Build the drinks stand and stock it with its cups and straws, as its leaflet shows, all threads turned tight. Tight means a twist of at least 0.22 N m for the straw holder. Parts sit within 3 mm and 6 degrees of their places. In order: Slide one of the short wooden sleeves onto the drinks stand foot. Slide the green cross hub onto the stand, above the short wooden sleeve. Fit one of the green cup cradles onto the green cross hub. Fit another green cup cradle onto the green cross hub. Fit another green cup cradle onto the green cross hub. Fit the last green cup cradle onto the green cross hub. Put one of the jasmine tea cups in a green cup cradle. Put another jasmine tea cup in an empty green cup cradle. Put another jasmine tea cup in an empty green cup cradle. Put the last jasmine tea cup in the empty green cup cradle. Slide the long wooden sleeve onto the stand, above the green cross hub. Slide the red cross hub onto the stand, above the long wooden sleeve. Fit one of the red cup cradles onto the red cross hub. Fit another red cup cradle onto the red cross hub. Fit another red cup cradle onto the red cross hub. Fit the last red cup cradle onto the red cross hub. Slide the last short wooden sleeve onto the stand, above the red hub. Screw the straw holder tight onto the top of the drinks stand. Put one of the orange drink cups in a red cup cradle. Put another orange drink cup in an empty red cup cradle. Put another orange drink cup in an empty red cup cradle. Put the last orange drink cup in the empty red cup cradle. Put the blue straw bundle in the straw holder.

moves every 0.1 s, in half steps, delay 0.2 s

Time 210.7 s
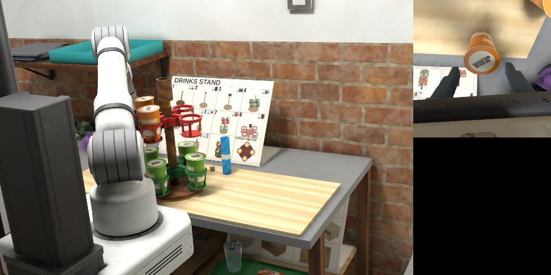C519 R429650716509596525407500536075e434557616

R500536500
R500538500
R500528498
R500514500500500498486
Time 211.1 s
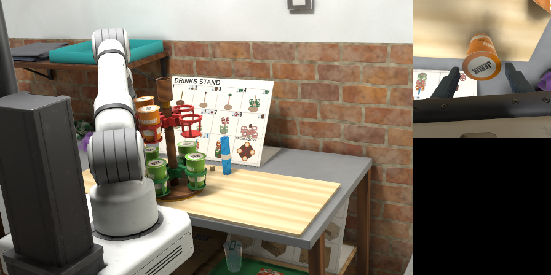C519 R428655716509596525407500536075e434559617

R500504500
R498504500500500500500
hold
hold
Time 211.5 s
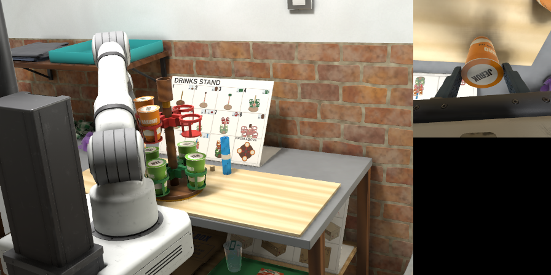C519 R429658716510596525407501536064e434561618

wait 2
R500494500
R500484500
R502462498
R503436494
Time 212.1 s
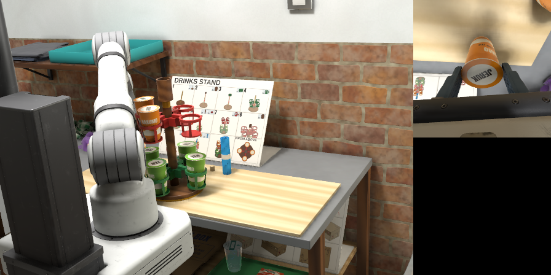C519 R428658716510596525407501536064e434561618

R509404483
R515382470
R523374453
R531380440500502500500
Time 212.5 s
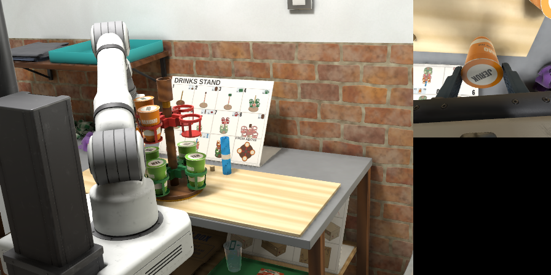C519 R430644714510596525407500536064e435554615

R541388431500508500500
R549392428500514500500
R561394430498524500500
R573398434496534499500
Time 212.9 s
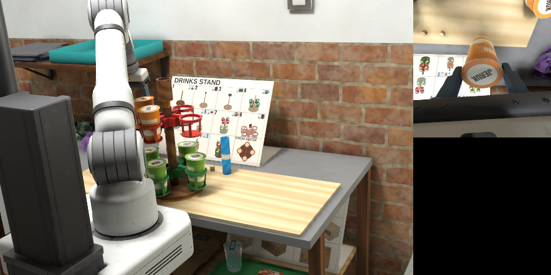C519 R436620701510596525408500539064e439535601

R584406440496544499500
R593414443496550499500
R597428436496550501500
R596442425498544502500
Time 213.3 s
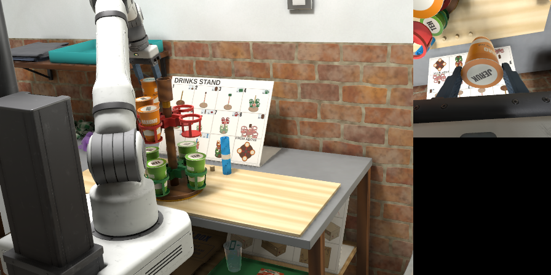C519 R451600688516597520420501560064e444522587

R590462414498532502500
R575482414498520500500
R552506435498510500500
R530520462
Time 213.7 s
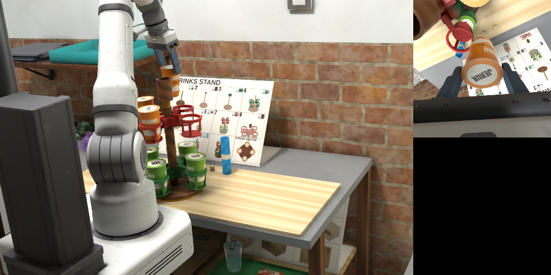C519 R470590672519597514439501579064e450515576

R515526482
R507524493
R503514496
hold
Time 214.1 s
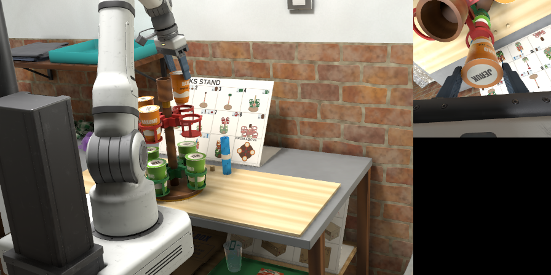C519 R476594665519597513442501581064e452512569

hold
hold
R498506500
R498516500
R498528498498500500500
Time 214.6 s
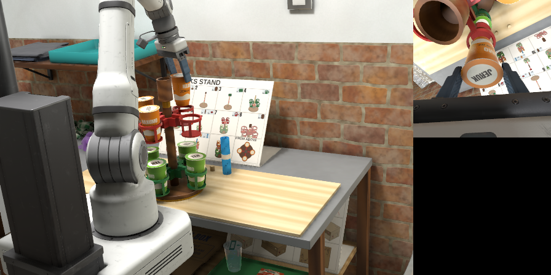C519 R476595665520597513442501581064e452512569

R498538498
R498544498
R498544498
R498536498
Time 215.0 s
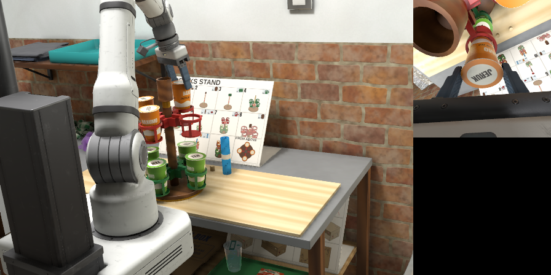C519 R476602665520597512442502581064e452513571

R500528498
R500516498498500502500
R500508500498500502511
R500502502
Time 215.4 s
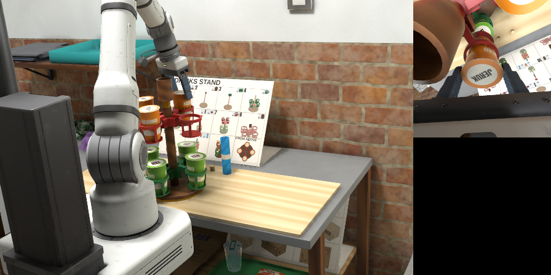C519 R476609664520597512441502581064e453514573

R500502500
hold
hold
hold
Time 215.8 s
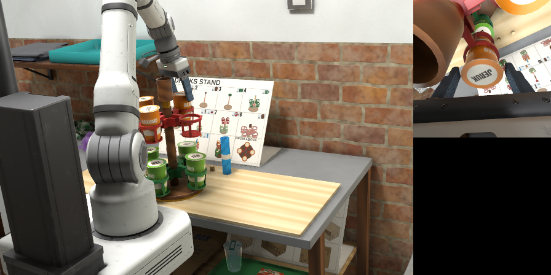C519 R476610665519598511441502581075e453515574

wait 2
R500492500
R500482500
R498468500
R494458501
R482450511498500502500
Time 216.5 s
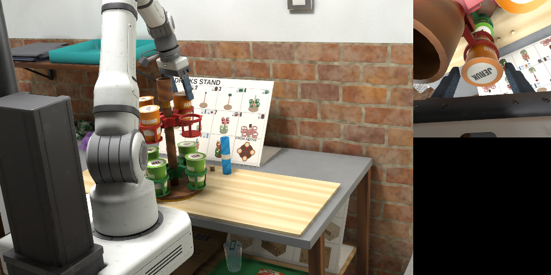C519 R476608665519598511441502581075e453514574

R465452521
R440478538497498504500
R416506548497496506500
R402536558495494507500
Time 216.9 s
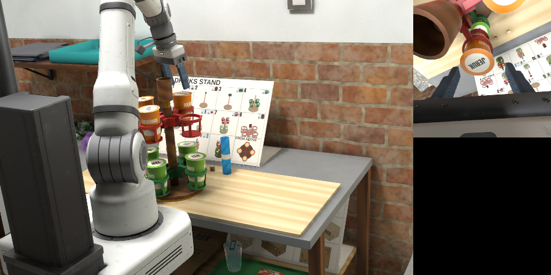C519 R472599667518598510441503581075e452514573

R396552561495492509500
R394560561495492509500
R394562559497492510500
R392562557497492510500
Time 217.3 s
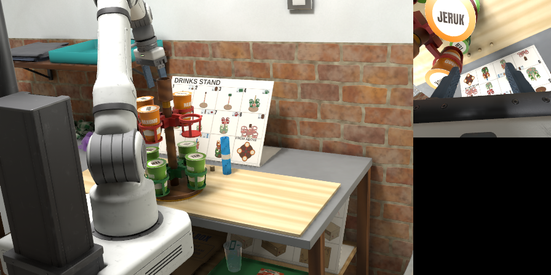C519 R454604678513599507438503579075e446520584

R391562553497492510500
R388560548497492510500
R386560546497494508500
R387562542497494506500
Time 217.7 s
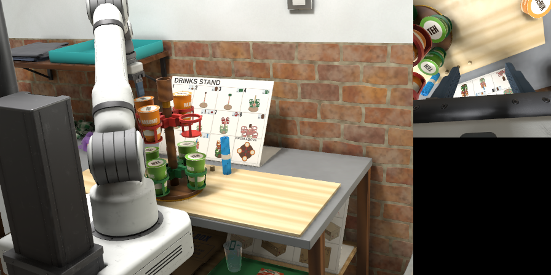C519 R432617689507600504434501575075e438532598

R391568538497494506500
R402576532497496506500
R415582528497496506500
R440578519
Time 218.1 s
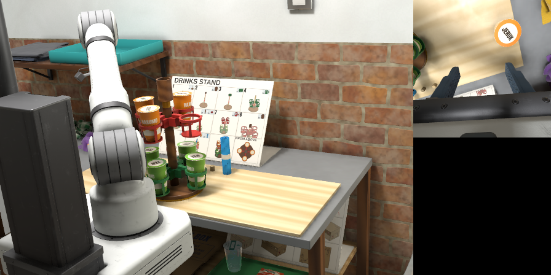C519 R409630698503600502431501572075e427548610

R464568513
R483552506
R491540503
R498522502
